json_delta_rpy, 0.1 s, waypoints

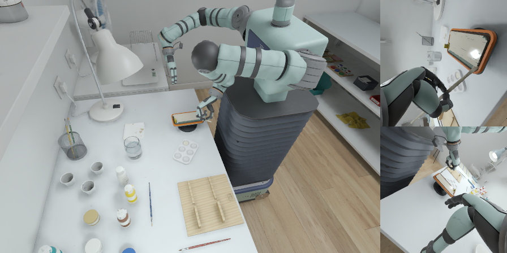R 416 -248 126, 0 0 -100, -1 100 0, 81, tips 13 -16 101, 18 94 102, 3 95 103. L 321 87 102, -1 59 -81, -100 -1 1, 0, tips 15 -30 90, 16 -45 91, 5 -38 54. Base. Camera 547 694 756, -17 -66 -73, -98 21 4

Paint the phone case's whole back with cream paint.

{"right": {"position": {"x": 0.3, "y": 1.3, "z": 0.0}, "rotation": {"roll": 0.2, "pitch": -0.2, "yaw": 0.0}, "thumb": {"thumb_x": 0.1, "thumb_y": 0.0, "thumb_z": 0.0}, "index": {"index_x": -0.1, "index_y": 0.8, "index_z": 0.0}, "middle": {"middle_x": 0.0, "middle_y": 0.2, "middle_z": 0.0}}, "left": {"position": {"x": 82.4, "y": 2.7, "z": 0.0}, "rotation": {"roll": -0.2, "pitch": 0.0, "yaw": -0.1}, "grip": 0.01, "thumb": {"thumb_x": -0.2, "thumb_y": -3.4, "thumb_z": -1.0}, "index": {"index_x": 0.8, "index_y": 4.0, "index_z": -3.2}, "middle": {"middle_x": 0.0, "middle_y": -0.1, "middle_z": 0.0}}, "base": {"forward": 0.4, "left": -0.2, "turn_left": 0.0}}
